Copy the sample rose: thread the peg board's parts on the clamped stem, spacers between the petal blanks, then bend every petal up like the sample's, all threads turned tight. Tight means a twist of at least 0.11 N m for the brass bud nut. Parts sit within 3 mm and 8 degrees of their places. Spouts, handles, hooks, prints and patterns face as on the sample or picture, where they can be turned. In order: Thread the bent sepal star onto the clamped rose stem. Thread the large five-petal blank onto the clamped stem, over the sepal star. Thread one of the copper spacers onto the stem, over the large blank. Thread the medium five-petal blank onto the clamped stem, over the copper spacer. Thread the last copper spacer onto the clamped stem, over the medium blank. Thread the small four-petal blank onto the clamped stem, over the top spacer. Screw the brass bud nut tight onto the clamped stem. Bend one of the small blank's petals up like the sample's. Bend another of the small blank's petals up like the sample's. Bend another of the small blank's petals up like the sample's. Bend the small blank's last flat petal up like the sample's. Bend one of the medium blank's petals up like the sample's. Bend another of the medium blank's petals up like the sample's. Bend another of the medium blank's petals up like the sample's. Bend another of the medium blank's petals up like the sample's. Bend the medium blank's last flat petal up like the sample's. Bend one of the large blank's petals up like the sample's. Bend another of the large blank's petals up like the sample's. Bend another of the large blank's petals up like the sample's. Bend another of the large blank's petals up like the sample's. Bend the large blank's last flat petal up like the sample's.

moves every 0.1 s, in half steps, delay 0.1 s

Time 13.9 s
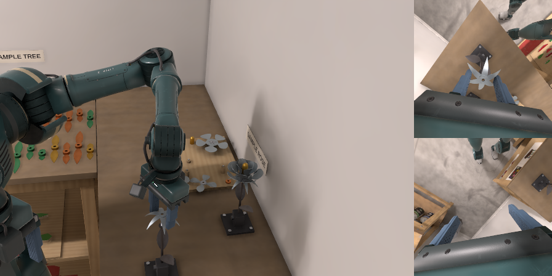C534 R429643359501600500548500588110e367600317 L481679433495600504433494574049e473619505

hold
hold
L500500500
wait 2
L500508500
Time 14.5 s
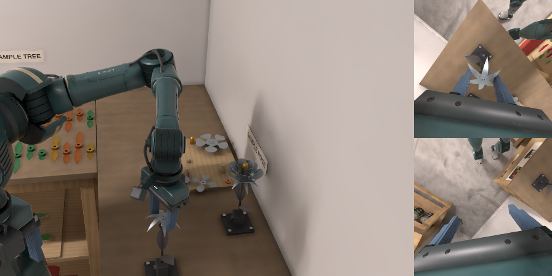C534 R429643359501600500548500588110e367600317 L481680433495600504433494574049e473620505

L500514500
L500520500
L500524500e502504499
L500522500e501500497
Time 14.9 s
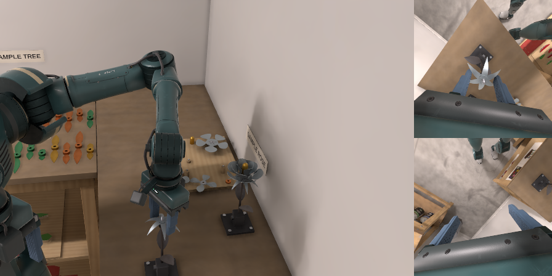C534 R429643359501600500548500588110e367600317 L481684433495600504433494574049e473621505

L500516500
L500508500
L500504500500500500516
hold
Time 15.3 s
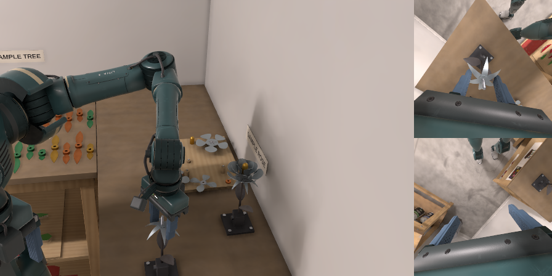C534 R429643359500600500548500588110e367600317 L481687433495600504433494574049e474621504

hold
hold
hold
hold
L500486500
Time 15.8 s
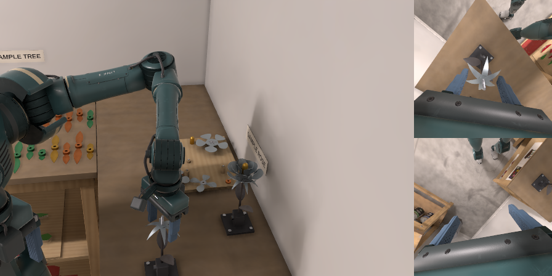C534 R429643359501600500548500588110e367600317 L481687433495600504433494574065e474621504

L500472500
L500454500
L499442503
L503446515
